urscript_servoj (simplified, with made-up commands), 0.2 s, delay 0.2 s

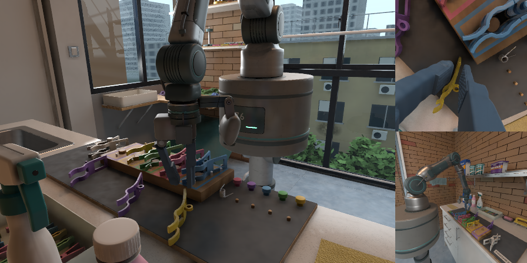R joints -7 51 105 0 24 -30, 561 69 78, 0 0 -100, -61 79 0, 15. Torso joints 411. Base. Camera 967 414 347, -76 -58 -28, -60 80 -3
servoj([-0.1304, 0.8879, 1.8254, -0.0027, 0.4226, -0.5222])
rq_move(213)
set_torso([0.411])
set_base([0.000, 0.000, 0.0000])

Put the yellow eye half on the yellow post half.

servoj([-0.1266, 0.9494, 1.8043, -0.0032, 0.3825, -0.5257])
set_base([0.000, 0.000, -0.0001])
